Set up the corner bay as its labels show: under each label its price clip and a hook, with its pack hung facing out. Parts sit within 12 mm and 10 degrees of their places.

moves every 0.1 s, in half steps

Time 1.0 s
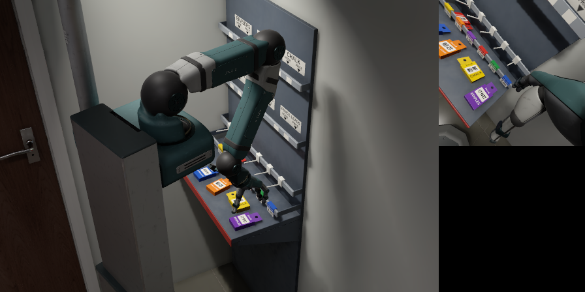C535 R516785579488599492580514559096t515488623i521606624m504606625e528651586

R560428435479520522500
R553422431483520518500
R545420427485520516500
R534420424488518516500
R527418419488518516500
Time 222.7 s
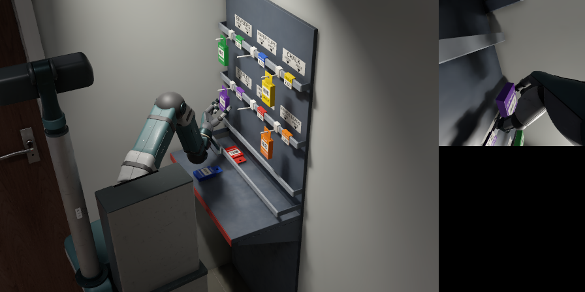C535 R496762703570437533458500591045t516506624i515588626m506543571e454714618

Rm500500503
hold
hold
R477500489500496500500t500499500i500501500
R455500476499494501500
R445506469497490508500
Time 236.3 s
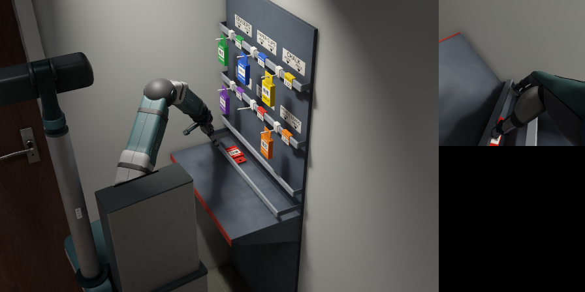C535 R485802703543590504479506597064t515493624i515601625m506544574e448697609

hold
hold
B499500500
B491500500
B477500500
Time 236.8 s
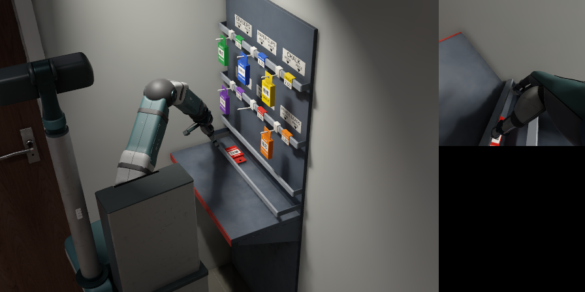C535 R485802702543590503479507597064t515493624i515601625m506544574e449697608

R502496496 B467500500
B468500500
B481500500
hold
hold
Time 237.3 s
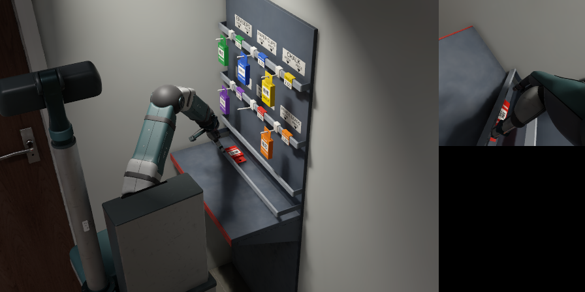C535 R491801692543590504479506597064t515493624i515601625m506544574e455697597

hold
hold
hold
hold
R518502508
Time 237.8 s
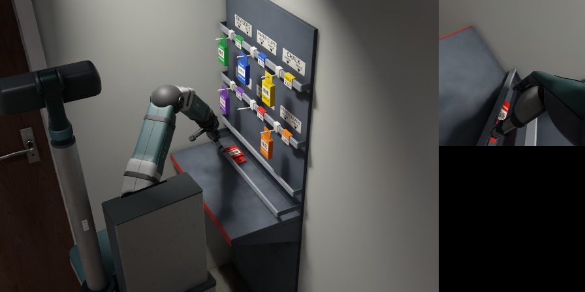C535 R491801693543590504479506597064t515493624i515601625m506544574e454697598

R536506516499502499500
R546512521499502499500
R545516524500502497500
R539528519500502497500
R530542513
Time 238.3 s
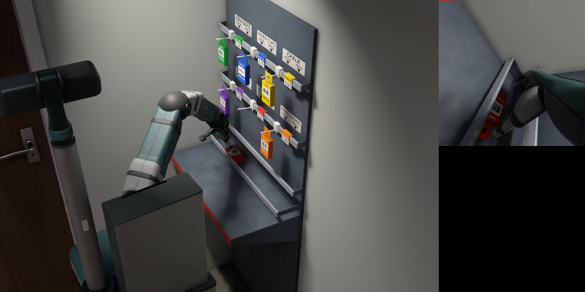C535 R502806698545589502481508598064t515493624i515601625m506544574e459704602

R521548508
R515544508501500499500
R508538503
R504532502
R500520500500500500500
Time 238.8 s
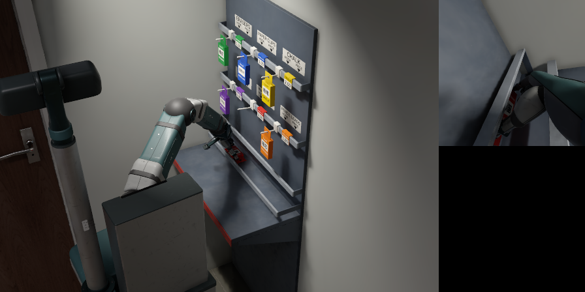C535 R505817699546589502481508598064t515493624i515601625m506544574e462713606

hold
hold
Rt500505500i500497500
hold
Rt500505500i500496500
Rt500505500i500496500
